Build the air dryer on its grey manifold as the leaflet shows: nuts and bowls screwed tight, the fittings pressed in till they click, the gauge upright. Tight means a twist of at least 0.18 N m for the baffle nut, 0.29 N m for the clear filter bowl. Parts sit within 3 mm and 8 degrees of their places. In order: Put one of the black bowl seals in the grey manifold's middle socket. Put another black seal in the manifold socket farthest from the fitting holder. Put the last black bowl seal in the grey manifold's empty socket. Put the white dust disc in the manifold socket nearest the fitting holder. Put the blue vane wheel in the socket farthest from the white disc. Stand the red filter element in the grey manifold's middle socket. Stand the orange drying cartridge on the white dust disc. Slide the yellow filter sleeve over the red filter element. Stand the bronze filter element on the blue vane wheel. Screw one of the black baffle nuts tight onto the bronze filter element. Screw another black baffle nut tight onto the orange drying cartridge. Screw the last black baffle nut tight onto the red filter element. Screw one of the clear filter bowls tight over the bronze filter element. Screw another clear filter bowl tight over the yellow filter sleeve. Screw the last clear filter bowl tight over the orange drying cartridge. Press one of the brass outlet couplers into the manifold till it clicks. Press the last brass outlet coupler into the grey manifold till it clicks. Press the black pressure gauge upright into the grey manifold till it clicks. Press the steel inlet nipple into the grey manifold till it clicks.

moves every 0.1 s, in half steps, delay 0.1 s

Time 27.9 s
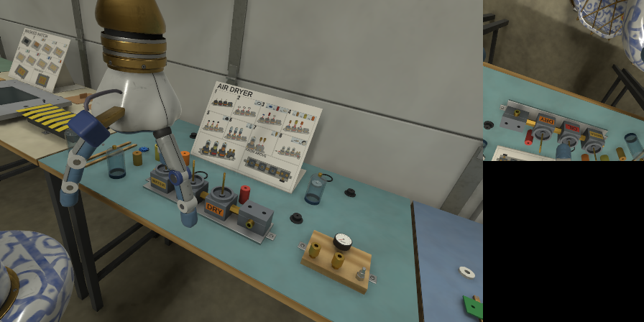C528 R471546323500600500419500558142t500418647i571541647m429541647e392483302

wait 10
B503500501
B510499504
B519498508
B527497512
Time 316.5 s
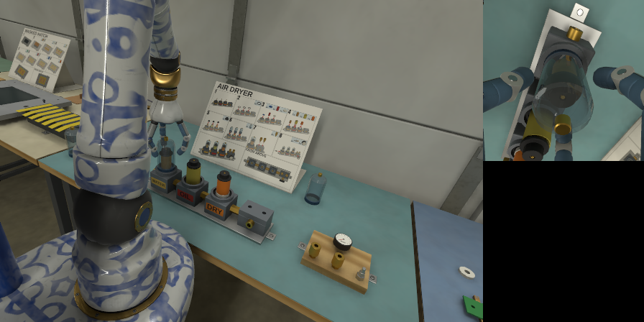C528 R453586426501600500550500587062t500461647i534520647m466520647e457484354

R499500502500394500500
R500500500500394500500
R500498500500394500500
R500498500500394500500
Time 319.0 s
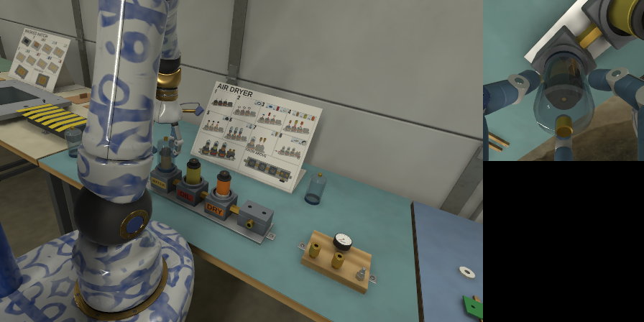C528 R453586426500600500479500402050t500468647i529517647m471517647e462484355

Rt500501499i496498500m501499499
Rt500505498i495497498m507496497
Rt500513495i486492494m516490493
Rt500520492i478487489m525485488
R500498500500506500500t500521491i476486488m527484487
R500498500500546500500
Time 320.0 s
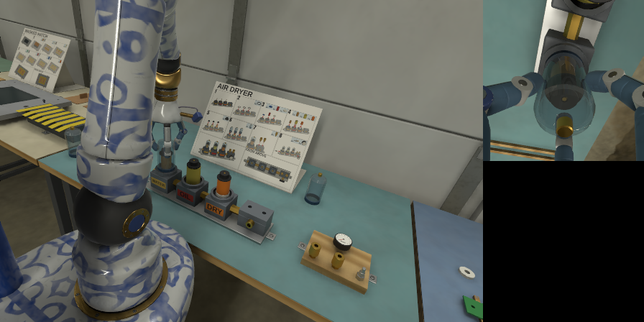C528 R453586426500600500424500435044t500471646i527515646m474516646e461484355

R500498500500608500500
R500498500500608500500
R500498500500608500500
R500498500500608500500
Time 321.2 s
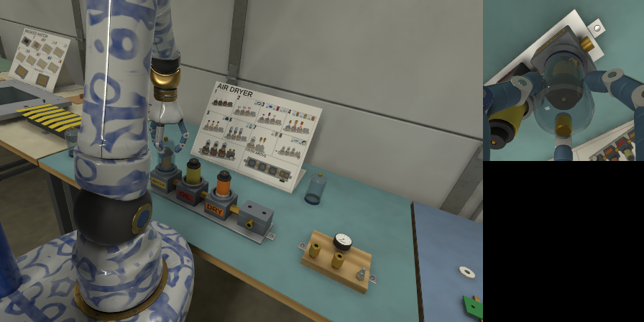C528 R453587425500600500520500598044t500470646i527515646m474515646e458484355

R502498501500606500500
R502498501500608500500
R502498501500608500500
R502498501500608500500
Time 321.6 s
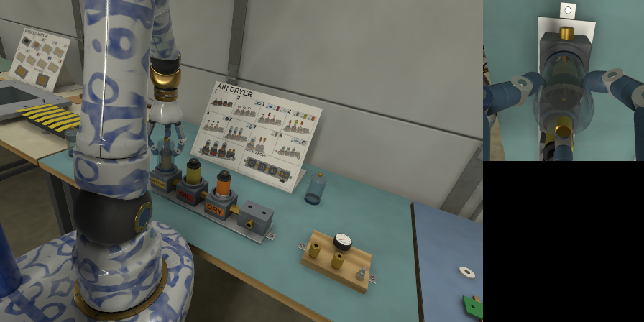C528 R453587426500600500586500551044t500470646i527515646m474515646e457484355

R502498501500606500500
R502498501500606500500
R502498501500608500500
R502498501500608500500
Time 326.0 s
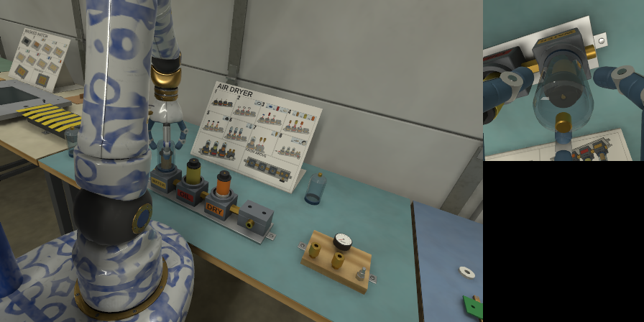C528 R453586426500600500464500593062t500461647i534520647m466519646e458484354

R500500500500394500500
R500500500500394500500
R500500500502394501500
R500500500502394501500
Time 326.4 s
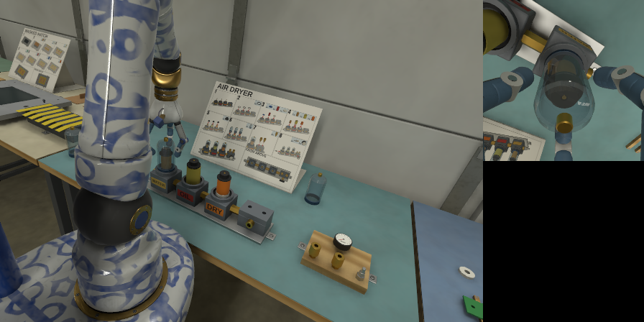C528 R453586426500600500407500537062t500461647i534520647m466519646e459484355

R501498498501394498500e511500499
R500498500501394498500
R500500500500396500500
R500500500500394500500
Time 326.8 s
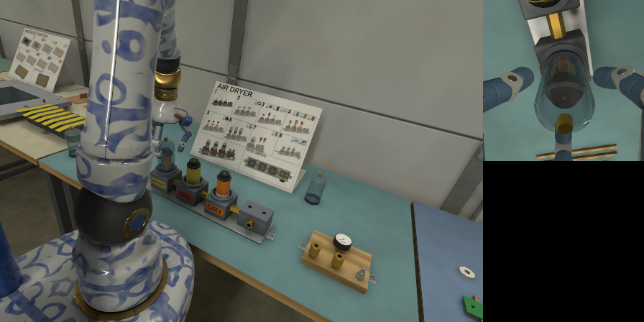C528 R453586426500600500410500457062t500461647i534520647m466519646e461484355

R500500500502394501500
R500500500502394501500
R500500500500418500500
R500498500500462500500
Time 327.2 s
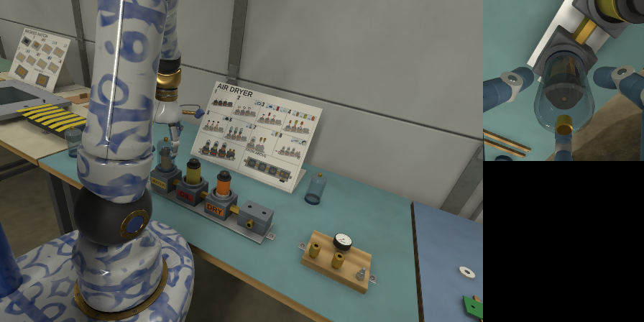C528 R453586426500600501467500406062t500461647i534520647m466519646e462484355

R501498498500490500500
R501500498
hold
hold
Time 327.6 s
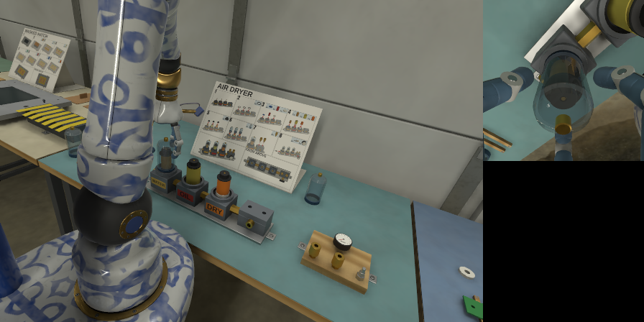C528 R453586426500600500476500403062t500461647i534520647m466519646e462484355

Rt500503500i497499500m502499500
Rt500505500i496497500m504498500
Rt500505500i496497500
Rt500505500i496497500m504498500
Rt500505500i495498500m504498500
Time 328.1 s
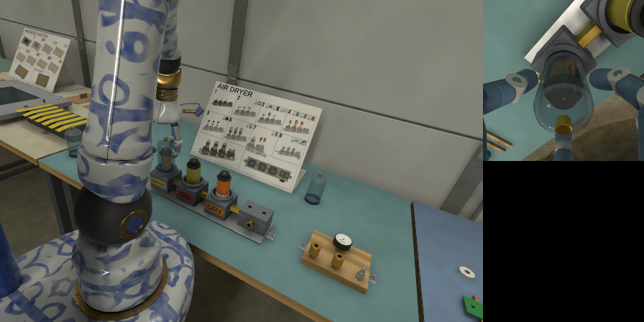C528 R453586426500600500476500403053t500466647i530517647m470518646e462484355

Rt500505500i495498500m504498500
Rt500505500i495498500m504498500
Rt500504499i495497499m504497499
Rt500513495i484490493m516490494
Rt500522490i474485486m526484487
R500500500500508500500t500525489i471483483m529483484
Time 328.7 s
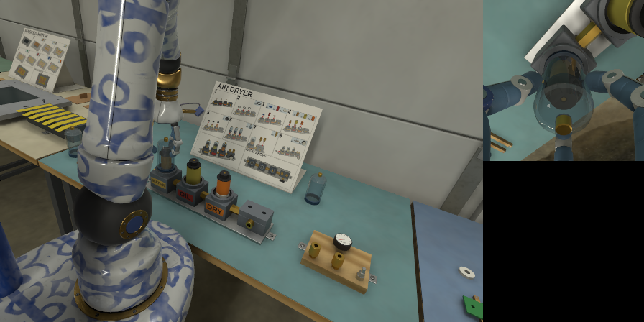C528 R453586426500600500476500403045t500470647i526515647m473516646e462484355

R500498500500546500500t500524489
R500498500500586500500
R498498499500604500500
R498498499500608500500t500523490i471484484m527482485
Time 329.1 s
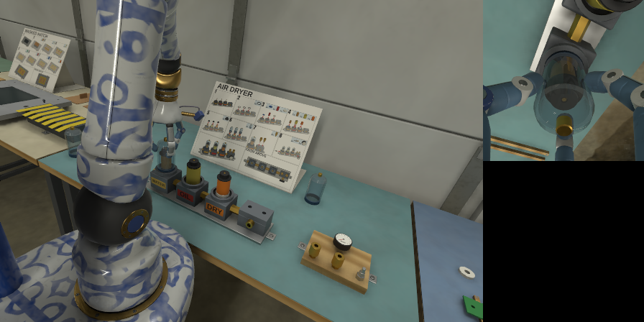C528 R453586426500600500436500423044t500471646i526514646m474517646e462484355

R498498501500608500500
R499498502500608500500
R499498502500608500500
R499498502500608500500
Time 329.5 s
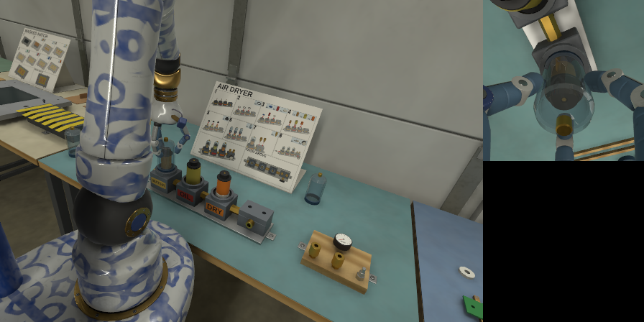C528 R453587425500600501400500495044t500471646i526514646m474517646e460484354

R499498504500608500500
R499498504500608500500
R499498504500610500500i470486484m526481485
R501498504502608501500
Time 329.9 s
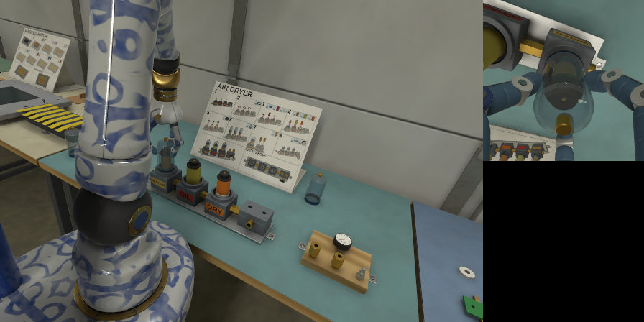C528 R453587425501600500429501570044t500471646i526514646m474516646e459484355

R501498504502608501500
R501498502500608500500
R501498502500608500500
R503498503500610500500
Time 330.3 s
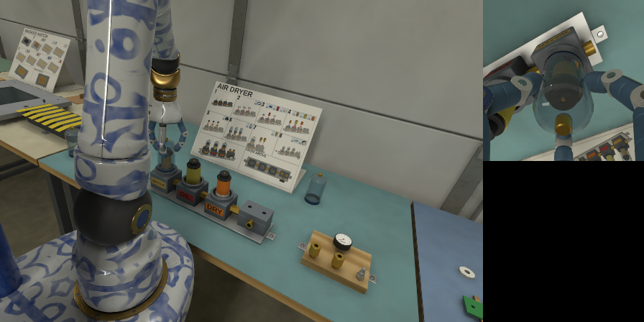C528 R453587425501600500504500600044t500470646i526514646m474515646e458484355

R503498503502606501500
R503498503502606501500
R503498503500608500500
R501498502500602500500
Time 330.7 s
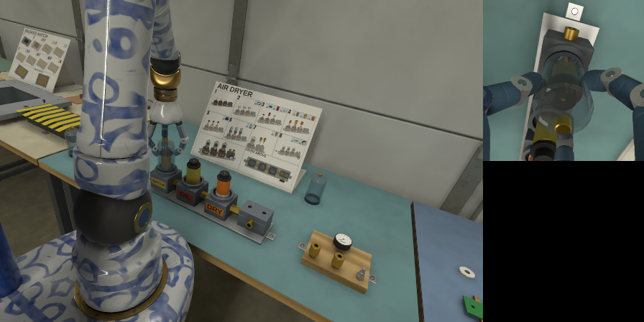C528 R453587426500600500576500565044t500470646i527512646m475517646e457484355

R501498502500564500500i467492485m522476486
R501498504502524501500i465496485m519473486
R503498503i464500485m518470486
Ri465502485m518468484
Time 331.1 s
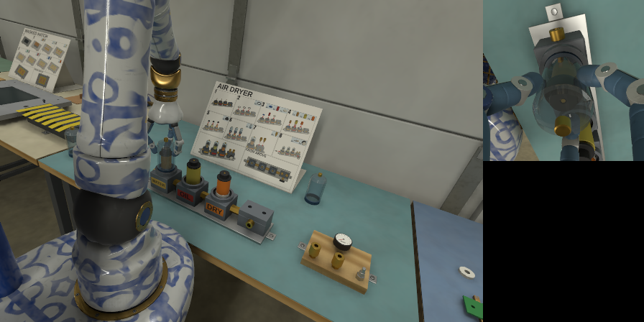C528 R453587426500600500594501533043t500471646i528506645m478522645e457484355

Rt500518493i472499489m517476489
R504498501500504500500t500506498i491499498m506493498
Rt500499500i501500500m500501500
R502498501t500499500i501501500m499501500
Rt500499500i501502500m498501500
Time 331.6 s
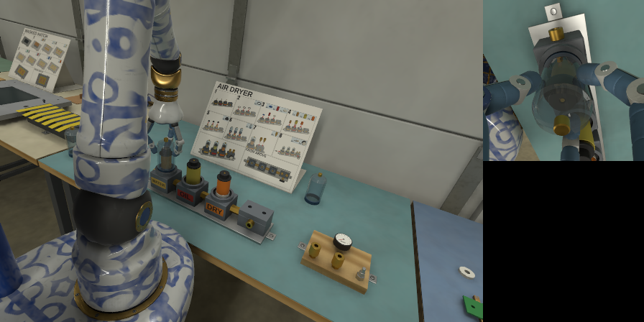C528 R453587426500600500595501532047t500468647i530505646m478523646e457484355

Rt500499500i501502500m498500500
Rt500495500i505506500m494501500
Rt500493500i505510501m492499501
Ri503510501m492497501
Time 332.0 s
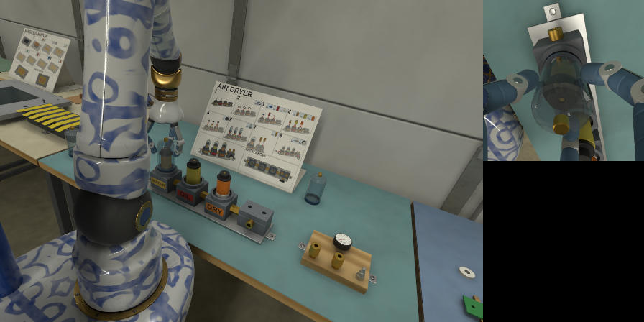C528 R453587426500600500595500531054t500465647i533509646m474524646e457484355

Rt500497500i501508501
Rm497497500
Ri500503500
hold
hold
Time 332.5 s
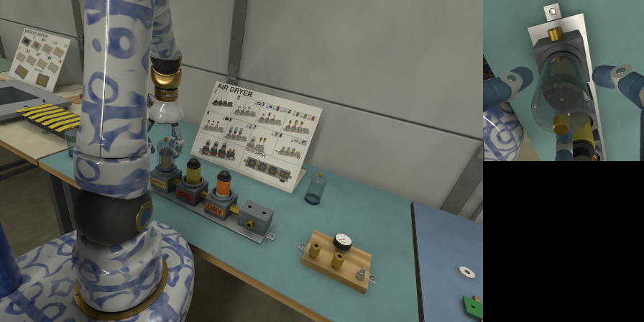C528 R453587426500600500595500531062t500460647i534519647m467520647e457484355

hold
R500472500t500498500i502501500m497501500
R500444500
R499436498m498501500
R496440501500498500500
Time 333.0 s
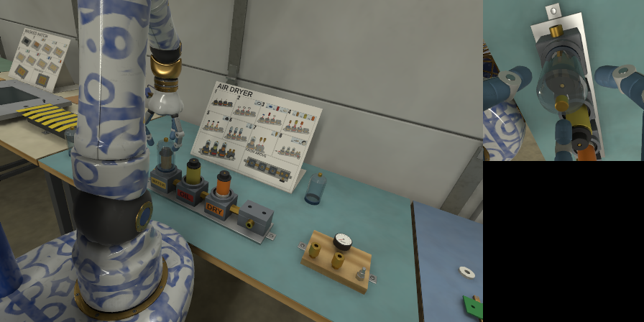C528 R453579426500600500595500531066t500459647i535520647m465520647e456483352

R483454508500490500500
R469468514498480499500
R457480519498472499500
R448488523500466500500
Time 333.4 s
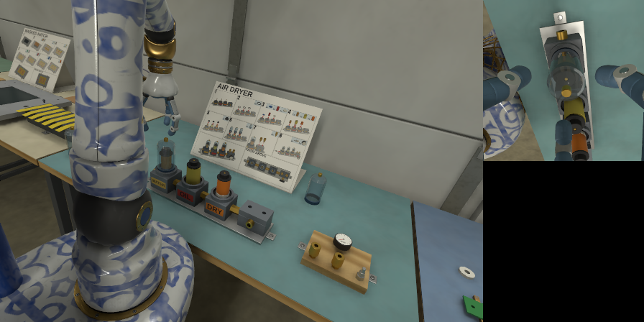C528 R448569428500600500591500541066t500459647i536520647m465521647e455483350

R439496524500464500500
R432500527500464500500
R427502529502464501500
R425504531501462502500
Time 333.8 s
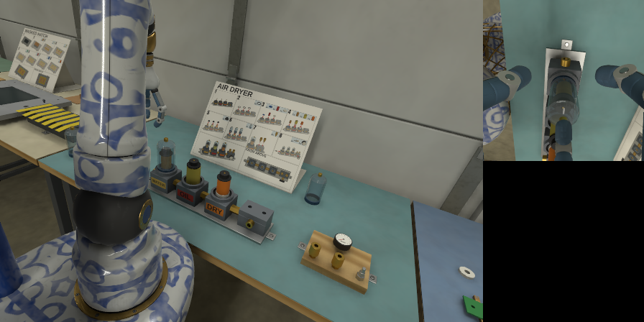C528 R434568434501600500576500565066t500459647i536520647m465521647e454484357

R425508531499462502500
R424510533500462500500
R426512533502462501500
R425512531501462502500
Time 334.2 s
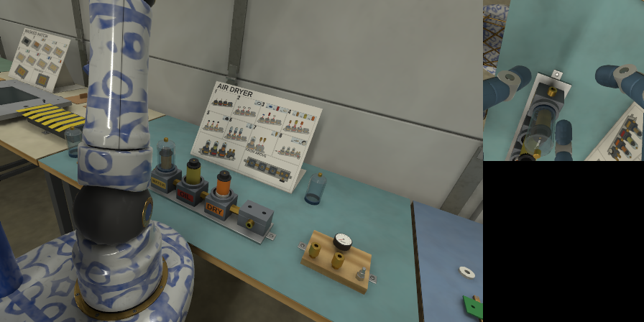C528 R417570441501600499554500584066t500459647i536520647m465521647e452488368

R427512531501462502500
R426514533502462501500
R424516533502464501500
R424516533502464501500
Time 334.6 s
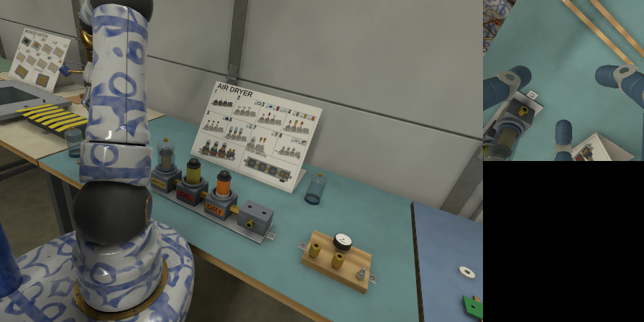C528 R400573448500600500528500596066t500459647i536520647m465521647e446495380

R424516533502462501500
R427516531501462502500
R429518530501462502500
R432520529502462501500
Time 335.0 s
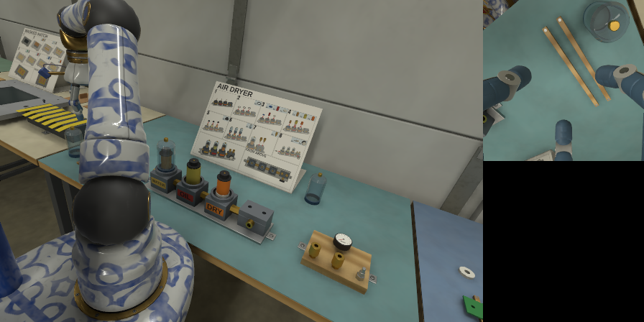C528 R383577455500600499498501600066t500459647i536520647m465521647e437506391

R434524527502466501500
R441528525502470501500
R457532519502480501500
R473534513502492501500
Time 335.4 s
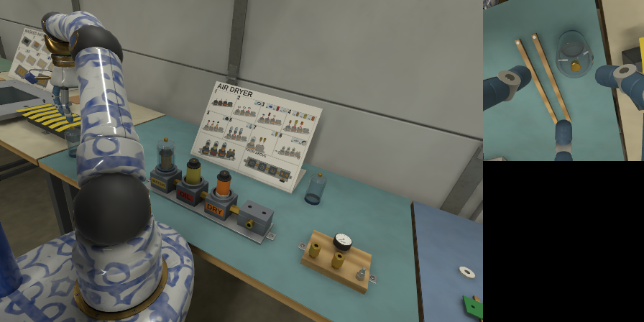C528 R369583460500600500474500597066t500459647i536520647m465521647e424520399

R488522507
hold
hold
hold
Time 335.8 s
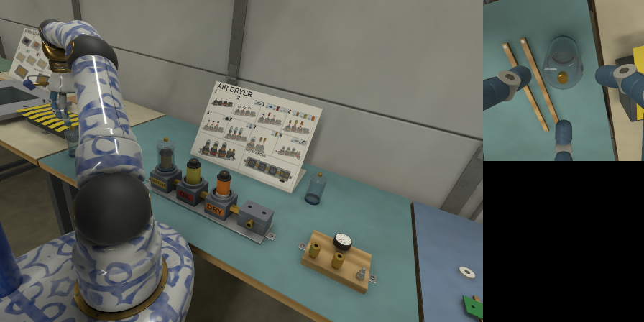C528 R367587461500600500472500596066t500459647i536520647m465521647e421525400

R499520498
R497542495
R499550498e509510511
R500552500
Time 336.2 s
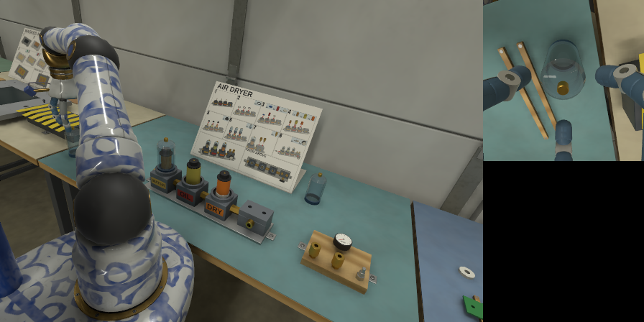C528 R367593461500600500472500596066t500459647i536520647m465521647e421525401

R502546501
R500536500
R500520500
hold
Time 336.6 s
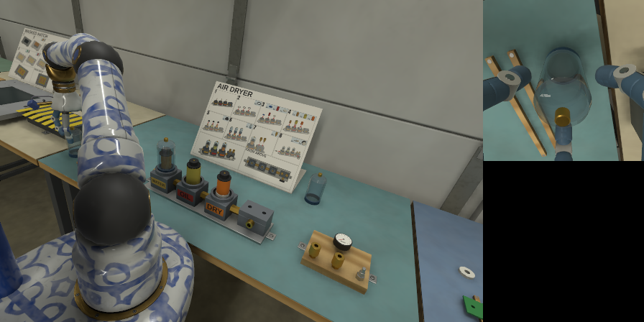C528 R366602461500600500472500596066t500459647i536520647m465521647e423528403

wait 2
Rt500505500i495498500m504497500
hold
Rt500505500i495498500m504497500
Rt500505500i495497500m504498500
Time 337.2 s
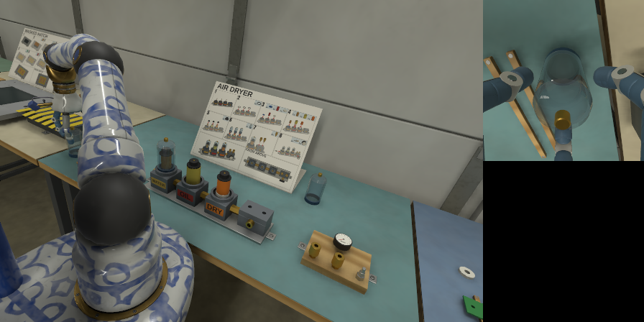C528 R367602461500600500472500596060t500462647i533519647m467519647e423528403

Rt500505500i496497500m504498500
Rt500505500i496497500m504498500
Rt500505500i495497500m504498500
Rt500501500i498499500m504498500
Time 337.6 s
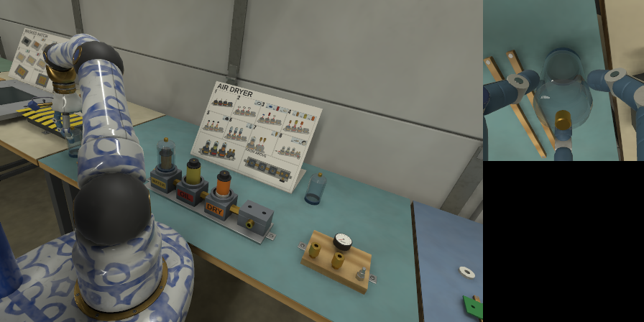C528 R367602461500600500472500596050t500467647i528516647m471517647e423528403

Ri500500499m504498500
Rt500508497i490494496m509495497
Rt500517494i481489492m517490493
Rt500523491i474485487m524486488
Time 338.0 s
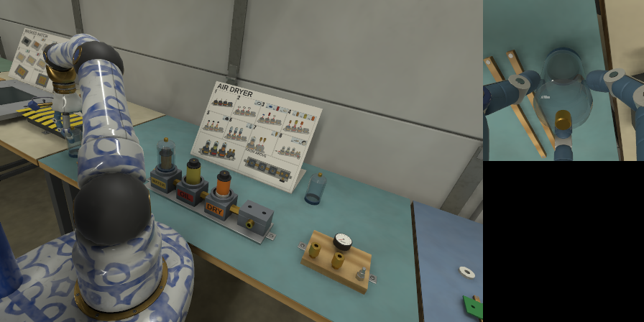C528 R367602461500600500472500596046t500468647i527516646m474515647e423528403

Rt500521492
hold
Ri476484488
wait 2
R501480498
